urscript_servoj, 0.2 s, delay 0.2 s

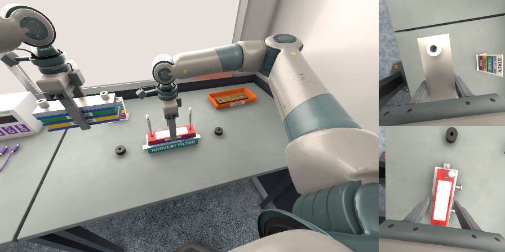R joints 102 38 -100 112 -83 84 -6, 560 -164 79, 0 0 -100, 98 -19 0, 78. L joints 112 26 -98 94 109 -90 -35, 614 102 199, 0 0 -100, 98 -19 0, 59. Torso joints 589. Base. Head -26 43. Camera 133 -37 518, 65 -32 -69, -44 -90 0
servoj([1.7753, 0.6545, -1.7437, 1.9473, -1.4439, 1.4661, -0.1030]) # right
rq_move(100) # right
servoj([1.9542, 0.4522, -1.7186, 1.6321, 1.9104, -1.5736, -0.6110]) # left
rq_move(138) # left
set_torso([0.589])
set_base([0.000, 0.000, 0.0000])
set_head([-0.4566, 0.7516])

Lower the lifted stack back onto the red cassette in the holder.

servoj([1.9167, 0.6924, -1.6680, 1.9139, -1.2857, 1.5969, -0.1627]) # right
servoj([1.9599, 0.3686, -1.7050, 1.6134, 1.9263, -1.5662, -0.5464]) # left
rq_move(158) # left
set_base([0.000, 0.000, -0.0003])
